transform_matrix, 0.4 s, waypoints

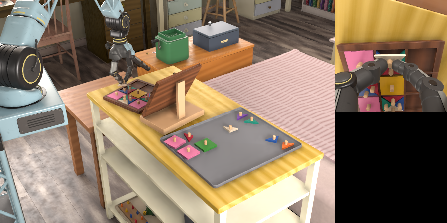R 540 427 72, 0 0 -100, 94 33 0, 6, tips 0 -18 176, 30 126 156, 0 11 178, -30 126 156. Base. Camera -34 -1352 983, 35 79 -51, 90 -43 -4
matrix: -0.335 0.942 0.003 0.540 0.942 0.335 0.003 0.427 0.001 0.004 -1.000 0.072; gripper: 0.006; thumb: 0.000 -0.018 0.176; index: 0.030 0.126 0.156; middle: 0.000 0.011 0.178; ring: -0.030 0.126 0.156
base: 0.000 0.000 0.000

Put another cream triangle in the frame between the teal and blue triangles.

matrix: -0.334 0.942 0.002 0.541 0.942 0.334 0.004 0.427 0.003 0.003 -1.000 0.067; gripper: 0.000; thumb: 0.000 -0.011 0.173; index: 0.030 0.128 0.154; middle: 0.000 -0.001 0.173; ring: -0.030 0.128 0.153
